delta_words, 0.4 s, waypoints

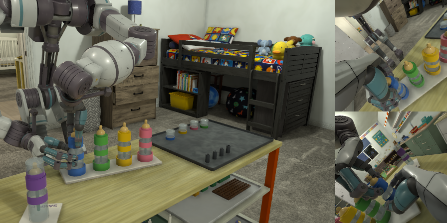R -303 434 950, 97 25 8, 8 1 -100, 42, tips 22 26 153, 30 88 154, 5 89 154. L -290 375 954, -2 100 -1, 40 0 -92, 38, tips 20 -28 153, 30 -86 154, 6 -87 155. Base. Camera 509, 1 27 96, 100 -4 0

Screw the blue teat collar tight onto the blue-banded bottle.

R right 0 cw 1 close 14t503536490i500477493m500487496 L down 2 near 2 cw 22 tipright 1 close 15t504464489i499523493m501514496 B499500499
